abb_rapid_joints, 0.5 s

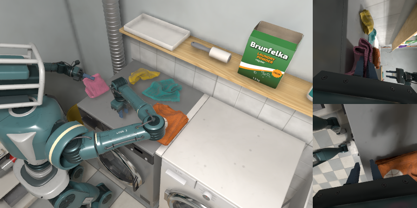R joints 94 40 -94 114 -88 88 -16, 403 -132 1000, 0 -1 -100, 100 0 0, 30. L joints 64 65 -94 81 -2 41 -45, 534 264 928, 45 -84 -31, -19 -43 88, 9. Torso joints 430. Base. Camera -153 -757 1998, 53 39 -75, 60 -80 1
T_ROB_R: MoveAbsJ [93.9,40.2,-94.1,114.2,-88.1,87.6,-16.2], vmax, fine, tool0;
T_ROB_R: g_MoveTo 29.7;
T_ROB_L: MoveAbsJ [64.3,64.7,-94.0,80.7,-2.4,41.0,-44.6], vmax, fine, tool0;
T_ROB_L: g_MoveTo 9.3;
Set_torso [430.3];
Set_base [0.0,0.0,0.0];

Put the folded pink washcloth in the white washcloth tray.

T_ROB_L: MoveAbsJ [79.1,65.1,-101.3,84.5,-23.4,42.5,-35.3], vmax, fine, tool0;
T_ROB_L: g_MoveTo 6.5;
Set_base [0.0,-0.1,0.0];
